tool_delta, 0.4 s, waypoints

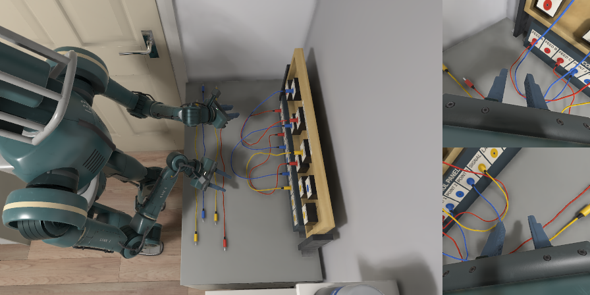R -15 1097 380, 76 63 -15, -41 30 -86, 41. L 18 1020 639, 67 60 44, 55 0 -83, 31. Base. Camera 1173, -2 90 43, 100 3 0

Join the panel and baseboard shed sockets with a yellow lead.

R495593475452513501500 L466394542542500468500 B500500500
